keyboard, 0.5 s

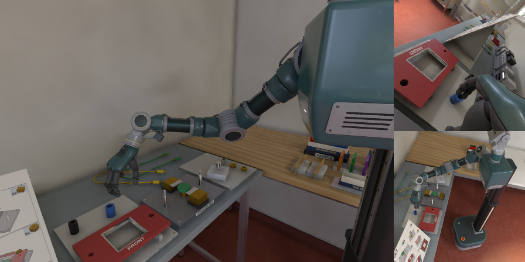R -241 394 622, 1 100 0, -58 1 -82, 61, tips 15 8 124, 24 85 125, 6 85 125, -10 40 65, -21 39 58. Base. Camera 477, 0 31 95, 100 1 0

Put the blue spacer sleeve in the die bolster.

> a37 f13 s30 q1
